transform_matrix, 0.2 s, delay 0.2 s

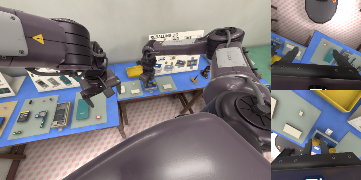R 480 -353 50, 0 0 -100, 28 -96 0, 23. L 372 -53 278, 0 0 -100, 0 100 0, 110. Camera 117 -40 661, 48 -29 -82, -52 -85 0
right matrix: 0.961 0.277 -0.004 0.480 0.277 -0.961 0.001 -0.353 -0.003 -0.002 -1.000 0.050; gripper: 0.023
left matrix: -1.000 0.000 -0.002 0.372 0.000 1.000 0.001 -0.053 0.002 0.001 -1.000 0.278; gripper: 0.110

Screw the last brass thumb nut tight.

right matrix: 0.790 -0.613 -0.003 0.479 -0.613 -0.790 0.005 -0.353 -0.005 -0.002 -1.000 0.050; gripper: 0.014
